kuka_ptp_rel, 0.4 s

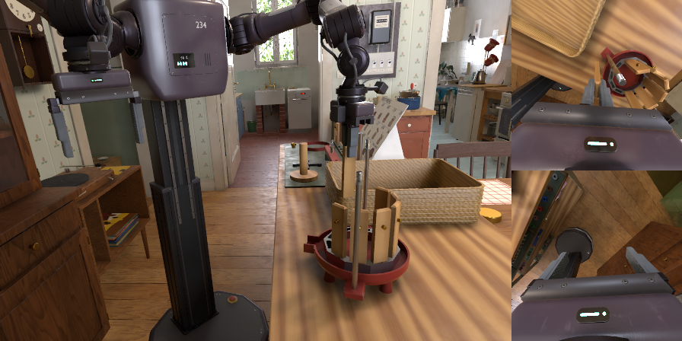R joints -17 122 15 122 -69 23 135, 392 -351 337, 0 0 -100, 0 -100 0, 110. L joints 103 23 -118 78 -70 17 31, 562 149 239, -1 1 -100, 92 -39 -1, 9. Torso joints 922. Base. Camera 981 -505 447, -73 61 -31, 66 75 -6

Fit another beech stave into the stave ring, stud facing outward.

R: PTP_REL {A1 0.36, A2 0.02, A3 0.12, A4 0.34, A5 -0.23, A6 0.12, A7 0.27}
L: PTP_REL {A1 -5.89, A2 -13.86, A3 -2.13, A4 -17.75, A5 2.43, A6 3.90, A7 -4.54}
L: GRIP(0.0)
SET_torso({t1 -1.1})
